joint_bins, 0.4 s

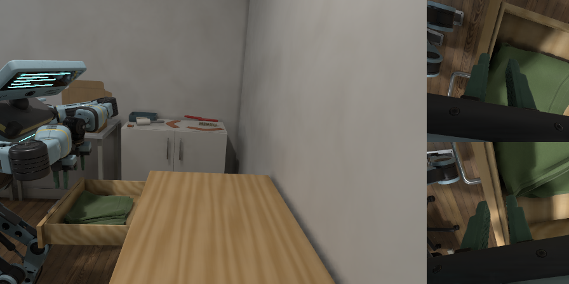R joints 128 31 -89 136 -86 88 11, 331 -85 836, -1 3 -100, 100 7 -1, 21. L joints 134 27 -95 135 99 -93 22, 329 116 838, 0 19 -98, 100 9 1, 21. Torso joints 290. Base. Camera 855 -1291 1370, 5 96 -26, 100 -4 6

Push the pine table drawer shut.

127 130 128 126 128 128 125 49 127 127 127 125 128 128 126 49 128 73 153 128
